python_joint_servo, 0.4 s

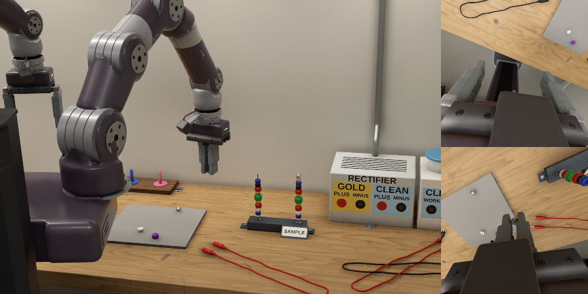R joints 28 38 14 92 1 36 -2, 444 -390 157, 1 1 -100, -45 -89 -1, 11. L joints -33 2 25 99 0 54 33, 351 -4 316, 0 0 -100, 0 -100 0, 94. Torso joints 821. Base. Camera -1230 -461 823, 94 2 -34, 1 -100 -3
right.servo_j([0.486, 0.663, 0.239, 1.614, 0.012, 0.622, -0.031])
right.gripper.move(0.011)
left.servo_j([-0.584, 0.031, 0.430, 1.732, 0.000, 0.951, 0.584])
left.gripper.move(0.094)
torso.move(0.821)
base.move(0.000, 0.000, 0.000)

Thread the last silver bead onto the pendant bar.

right.servo_j([0.644, 0.728, 0.177, 1.478, -0.005, 0.754, 0.019])
right.gripper.move(0.009)
left.servo_j([-0.585, 0.031, 0.429, 1.731, -0.001, 0.951, 0.586])
